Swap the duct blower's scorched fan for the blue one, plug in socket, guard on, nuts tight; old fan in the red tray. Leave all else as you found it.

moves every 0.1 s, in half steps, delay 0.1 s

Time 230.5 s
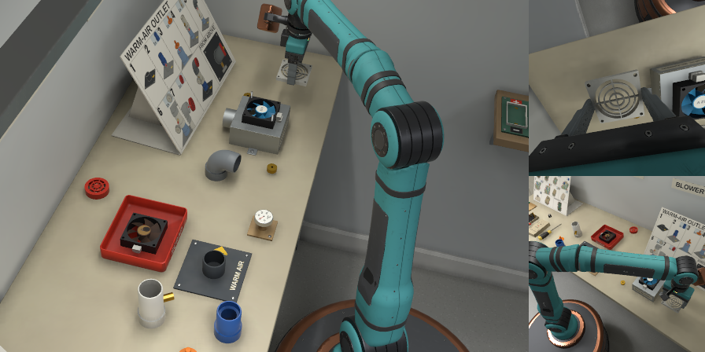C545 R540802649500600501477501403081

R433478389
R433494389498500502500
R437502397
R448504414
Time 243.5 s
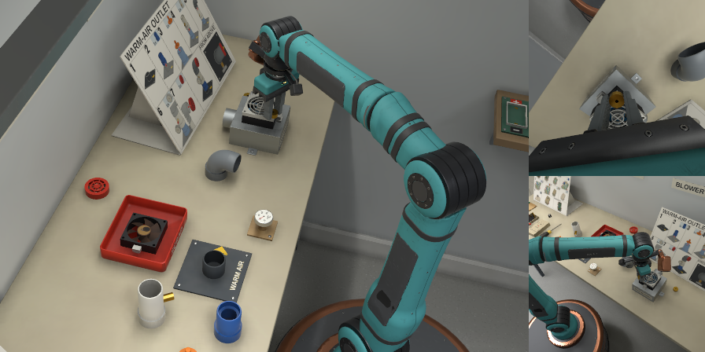C545 R527805607500600500410500457024

R502500496500638500500
R502500496500638500500
R502500496500638500500
R502500496500638500500
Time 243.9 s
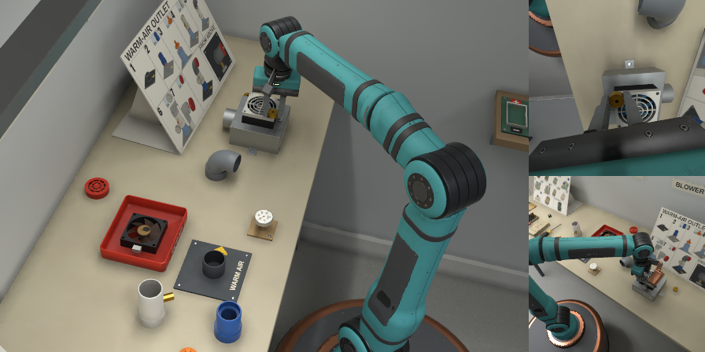C545 R527805607500600500407500538024

R502500496500638500500
R500500496500638500500
R500500496500638500500
R500500496500638500500
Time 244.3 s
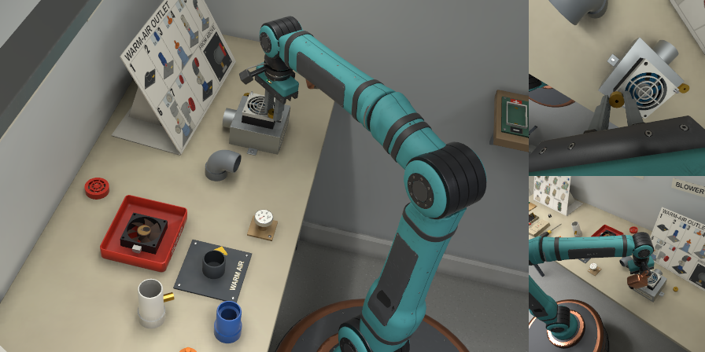C545 R527805607500600500456500590024

R500500496500638502500
R500500496500638502500
R500500498500636500500
R500500498500628500500
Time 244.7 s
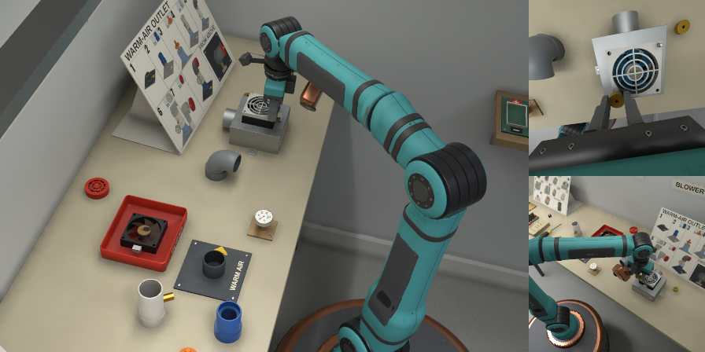C545 R527805607500600500545500589024

R500500498500590500500
hold
R500500498500514500500
hold
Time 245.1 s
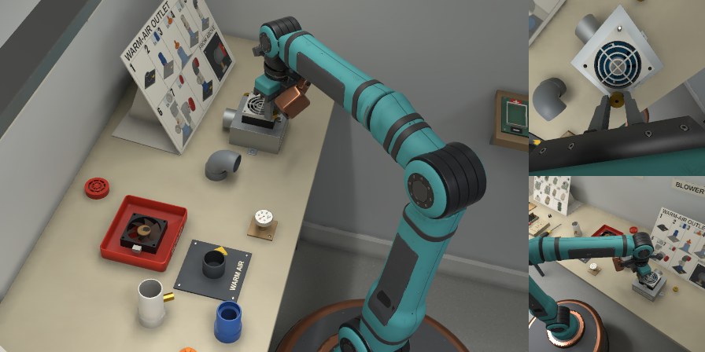C545 R527805607500600500569500572024

hold
R502498498
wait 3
R500498498500454500510
R500500498500410500509
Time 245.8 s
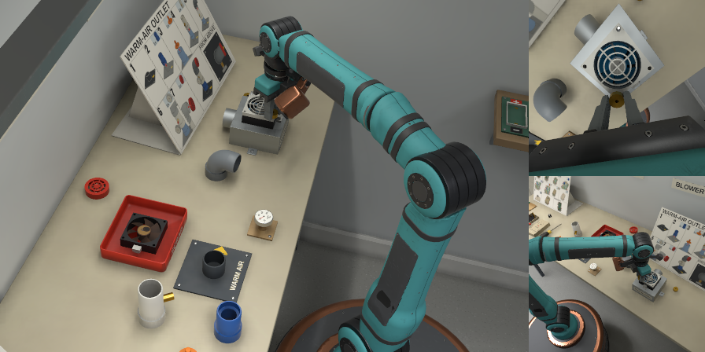C545 R527805607500600500560500580034

R500500498500374500500
R502498498502368500500
R502498498502366500500
R502498496500366500500
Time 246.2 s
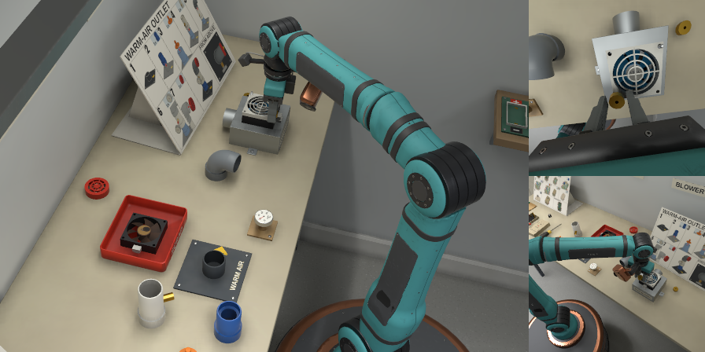C545 R527805607500600500495500600033

R500498496500366500500
R500498498500366500500
R502496498502366500500
R502496498502366500500
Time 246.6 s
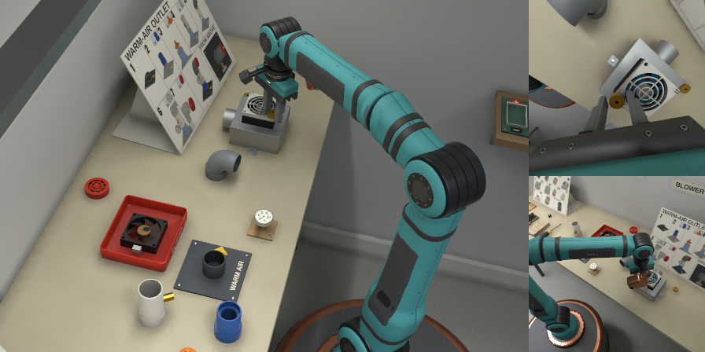C545 R527805607500600500424500565033

R502496498502366500500
R500498498500366500500
R502498498500366500500
R502498498500366500500
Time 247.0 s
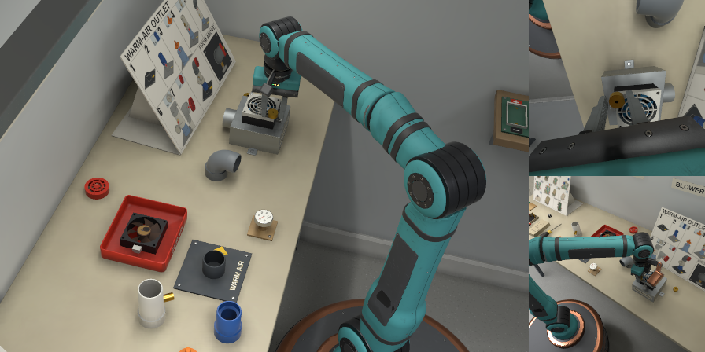C545 R527805607500600500402500480033

R502496496500366502500
R500496496500366502500
R500498498500366502500
R502498498502366500500
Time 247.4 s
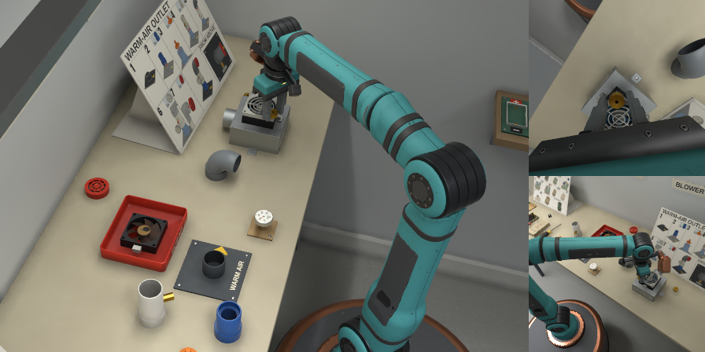C545 R527805607500600500438500421033

R502498498502366500500
R502496498500366500500
R502496498500366500500
R502498498500366500500
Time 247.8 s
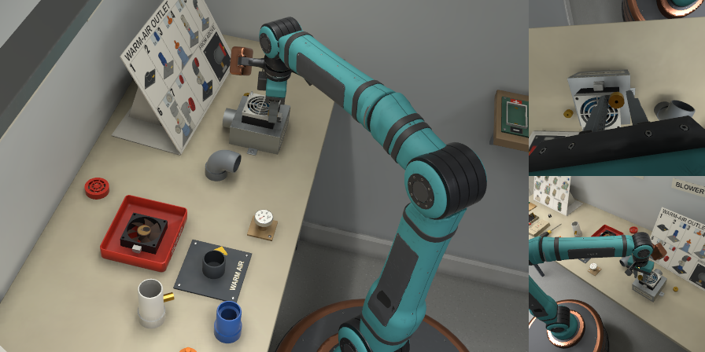C545 R527805607500600500515500401033

R502498498500366500500
R500498498500366500500
R500498498498366500500
R500498498498366500500
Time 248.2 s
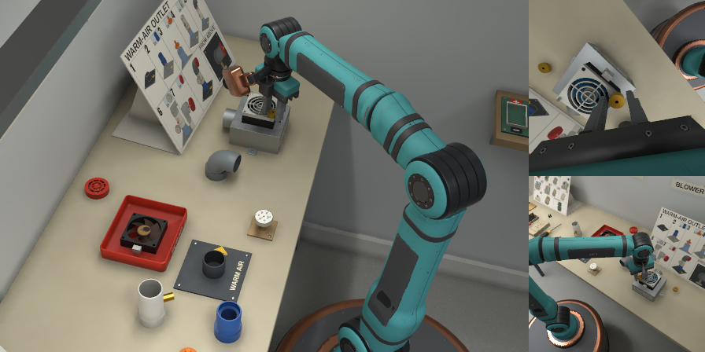C545 R527805607500600500587500451033

R502496498500368500500
R502496498500368500500
R502496498500408500467
R500498498500490500500
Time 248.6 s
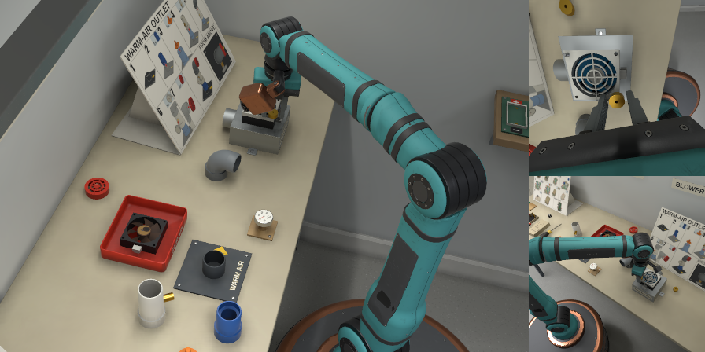C545 R527805607500600500599500514032

R500498498500572500500
R502498498500620500500
R502498498500634500500
R502498498500636500500
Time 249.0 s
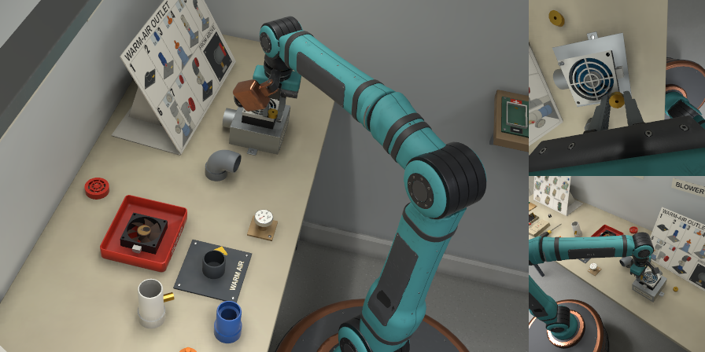C545 R527805607500600500593500462025

R502498498500634500500
R502498498500634500500
R500498498500634500500
R500498498500634500500
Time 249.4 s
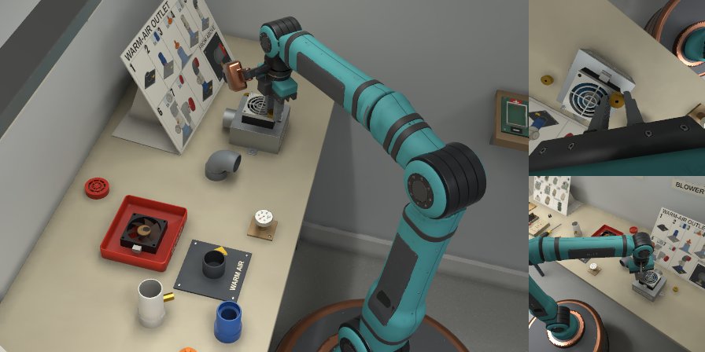C545 R527805607500600500526500404025

R500498498500634500500
R502498498500634500500
R502498498500634500500
R502498498500634500500
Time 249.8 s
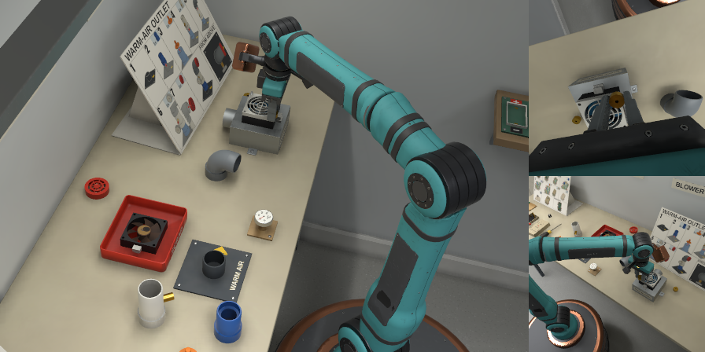C545 R527805607500600500458500409025

R502498498500634500500
R500498498500634500500
R500498498500634500500
R500498498500634500500
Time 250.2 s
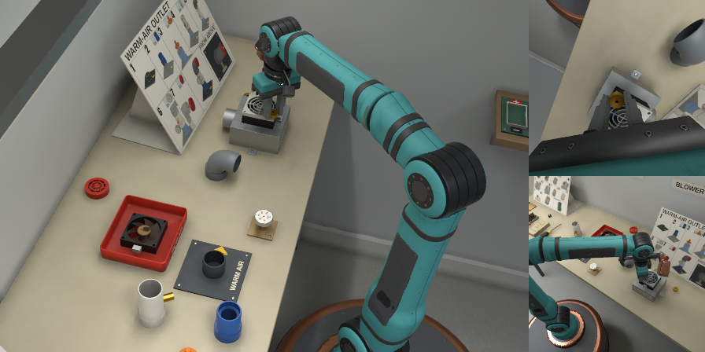C545 R527805607500600500405500468025

R502498498500634500500
R502498498500634500500
R502498498500634500500
R502498498500634500500
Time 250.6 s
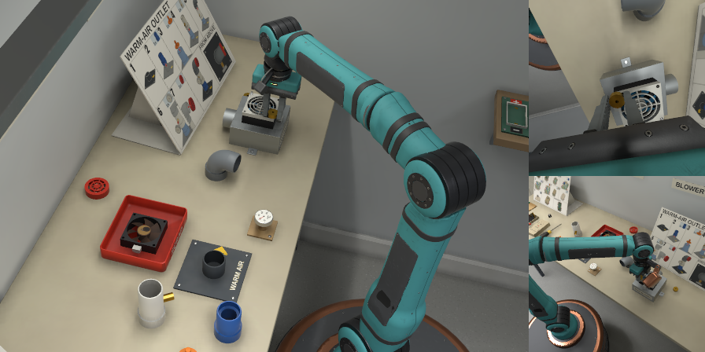C545 R527805607500600500411500546025

R502498498500634500500
R502498498500634500500
R502498498500634500500
R502498498500634500500
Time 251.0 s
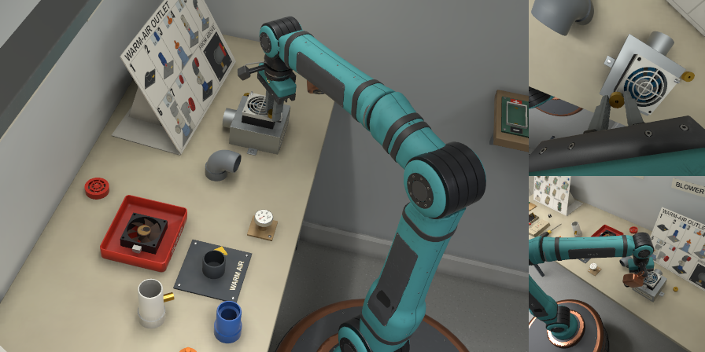C545 R527805607500600500472500596025

R502498498500634500500
R502498498500634500500
R502498498500628500500
R502498498500562500500
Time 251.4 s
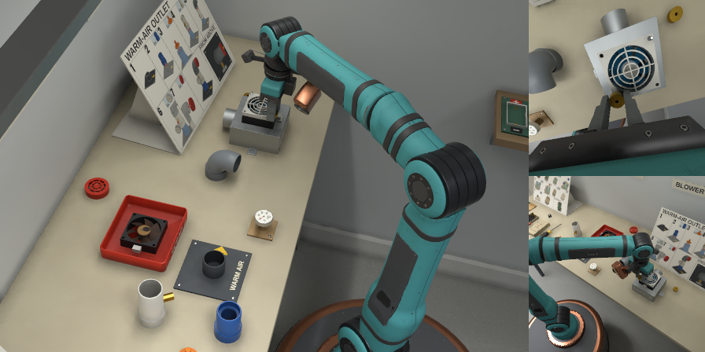C545 R527805607500600500557500582025

R502498498500474500510
R502498498500402500509
R502498498500372500500
R500498498502366500500
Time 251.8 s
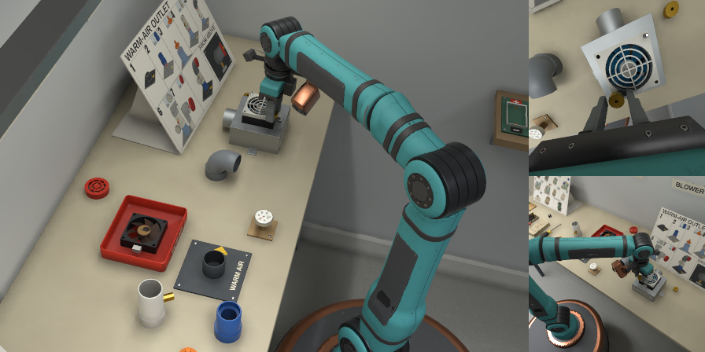C545 R527805607500600500519500598034

R500498498502364500500
R500498496502366500500
R502498496500366500500
R502498498500366500500
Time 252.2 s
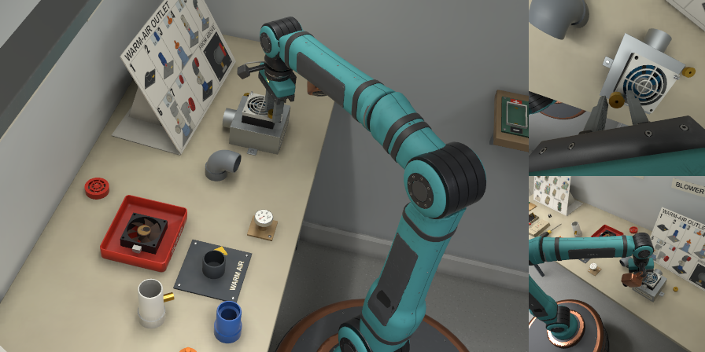C545 R527805607500600500434500575034

R502496498502366500500
R500496498502366500500
R500496496502366500500
R500498498500366500500
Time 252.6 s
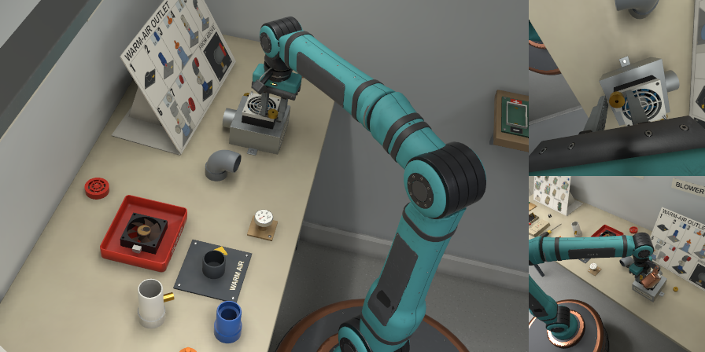C545 R527805607500600500401500514034

R502498498500366500500
R502498498500366500500
R502498498502366502500
R502498498500366502500
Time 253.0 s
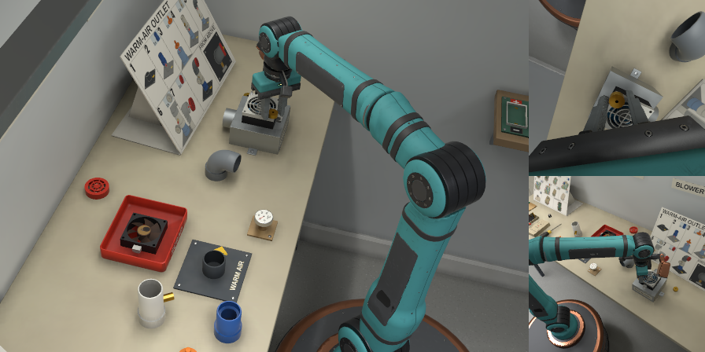C545 R527805607500600500428500431034

R502498498500366502500
R502496498500366500500
R500496498500366500500
R500496496500366500500
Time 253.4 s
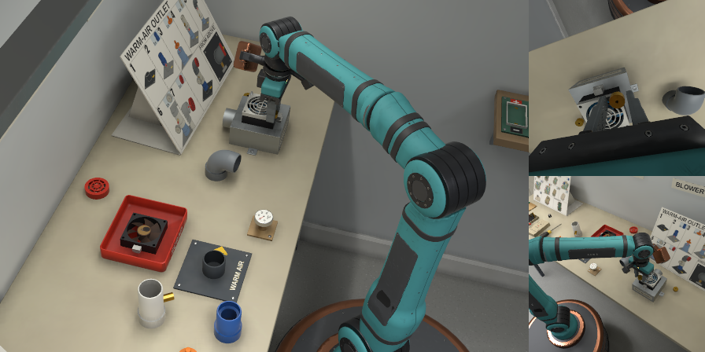C545 R527805607500600500490500400034

R500498496500366500500
R502498498500366500500
R502498498500366500500
R502498498500366500500
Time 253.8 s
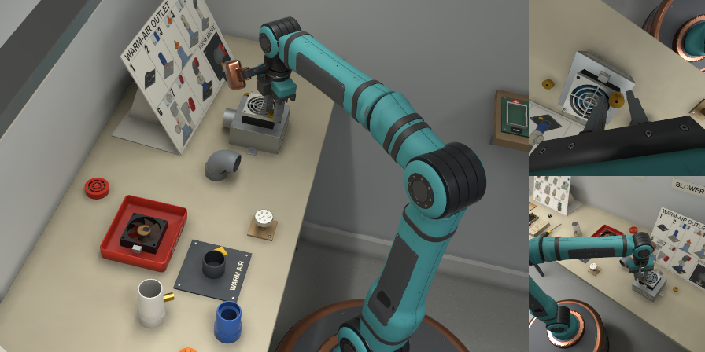C545 R527805607500600500573500431034

R502498498500368500500
R502498498500368500500
R500498498500366500500
R500498498498378500500
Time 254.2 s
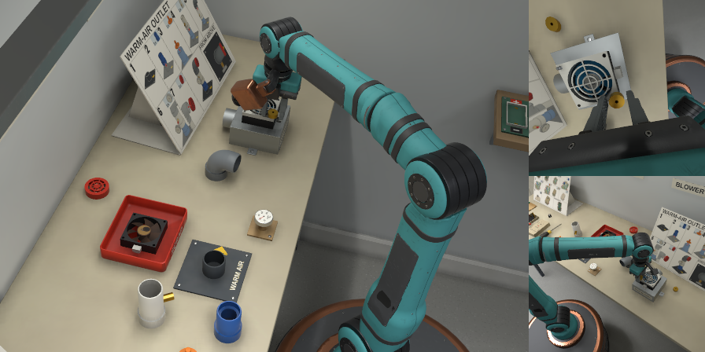C545 R527805607500600501600500494034

R500496498498420500500
R502496498500462500500
hold
hold
